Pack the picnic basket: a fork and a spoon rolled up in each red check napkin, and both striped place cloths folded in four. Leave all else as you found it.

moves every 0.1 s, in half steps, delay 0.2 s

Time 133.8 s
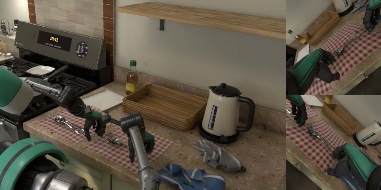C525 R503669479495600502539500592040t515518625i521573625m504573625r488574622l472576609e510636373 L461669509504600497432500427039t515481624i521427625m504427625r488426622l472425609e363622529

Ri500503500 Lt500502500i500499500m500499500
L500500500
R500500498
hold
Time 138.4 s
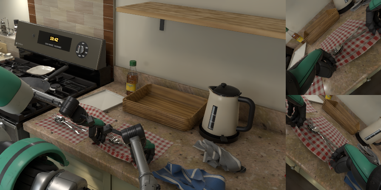C525 R504679483496600505539497592000t516545620i521558624m504555623r488555622l472557609e510639374 L463679512506600498432503427000t517453620i522440625m504445623r488444622l472442610e364627529

Ll500501500
Rm501495498 Lt502482491m500504499r500501500l500501500
Rr500499500l500499500 L502504502i498517494l501502500
Rt503520490i500483494 Lr500501500
Rm500494498 Lt502481491
Li500518493m500504498r500501500
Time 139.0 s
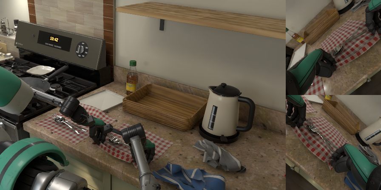C525 R505679483496600505539497592000t515545621i520558625m504555624r488552622l472554609e510639374 L464678513506600498432503427000t516453620i521441625m504446623r488446622l472444610e364627529

R500504502i500483493r500499500l500499500
Rt503521489m500494497 Lm501505498r500501500l500501500
Ri499483493 Lt502480490r500501500
Li497518493
Rt503521490 Lm500505498
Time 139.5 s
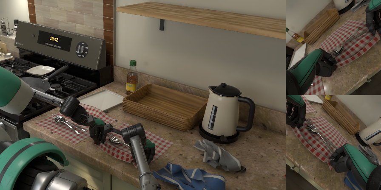C525 R505678483496600505539497592000t516546621i522557625m504553624r488551622l472553609e510639374 L464678513506600498432503427000t517453621i523441626m504446623r488447622l473446610e364627529

Li497519493r500501500
Ll500501500
Ri500482493r500499500
Rm501494498l501499500 Lt502479489i498519492m501505498r500501500
Rt503521489
hold
R500504500m501494497r500499500l500499500
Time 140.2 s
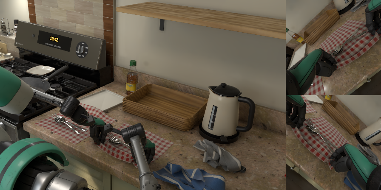C525 R505678483496600505539497592000t516546621i523557626m503553624r488551622l472553609e510639374 L464678513506600498432503427000t517453621i522441626m504447624r488449622l473447610e364627529

hold
Lm500506498
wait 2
Li497519492l500501500
hold
Ri496482492 Li498520492
hold
Rt503521489
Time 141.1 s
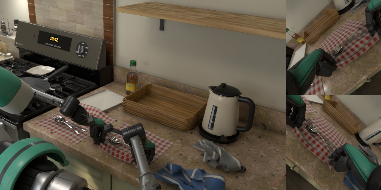C525 R505678483496600505539497592000t516546621i523557626m504553624r488549622l473551609e510639374 L464678513506600498432503427000t516453621i520441626m504447624r488449622l473448610e364627529

Lt503478489
Ri501480492
hold
Lr499501500
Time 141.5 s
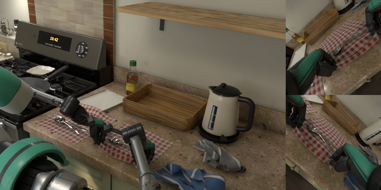C525 R505678483496600505539497592000t515546621i519558626m504553624r488549622l473551609e510639374 L464678513506600498432503427000t516453622i520441626m504447624r488449622l473448610e364627529

Rt502521489i495483493
Rm500493497
hold
Rm501493497
